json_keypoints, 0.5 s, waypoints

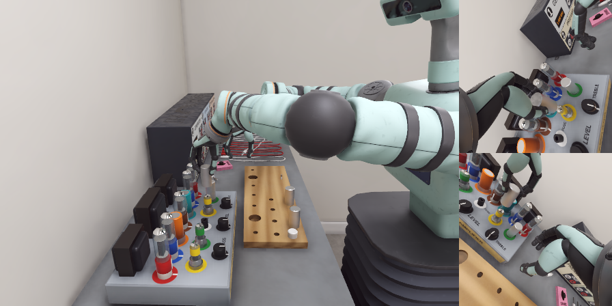R 492 -190 182, 1 0 -100, 100 3 1, 42, tips 13 12 105, 18 67 105, 4 67 105. L 581 -62 189, 3 0 -100, -84 54 -2, 23, tips 12 -21 105, 18 -57 105, 3 -56 105. Base. Camera 477 640 494, 5 -94 -35, -100 -4 -3
{"right": {"points": [491.0, -190.8, 301.8, 461.3, -191.1, 181.4, 523.4, -189.5, 182.1], "thumb": [12.9, 12.2, 104.6], "index": [17.8, 66.9, 105.1], "middle": [3.5, 66.9, 105.0]}, "left": {"points": [577.9, -61.9, 309.0, 563.2, -50.5, 188.5, 599.1, -73.8, 189.5], "thumb": [12.3, -20.9, 105.0], "index": [18.0, -57.1, 105.2], "middle": [3.3, -55.6, 105.5]}, "base": [0.0, 0.0, 0.000]}

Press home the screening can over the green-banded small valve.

{"right": {"points": [492.5, -190.3, 301.9, 461.5, -190.3, 181.8, 524.0, -188.3, 182.0], "thumb": [13.0, 12.7, 104.5], "middle": [3.6, 67.0, 105.0]}, "left": {"points": [578.0, -64.3, 288.6, 570.0, -57.4, 168.2, 593.6, -72.2, 169.0], "thumb": [12.9, -29.1, 103.4], "index": [17.7, -52.7, 104.3], "middle": [3.4, -52.2, 104.4]}}
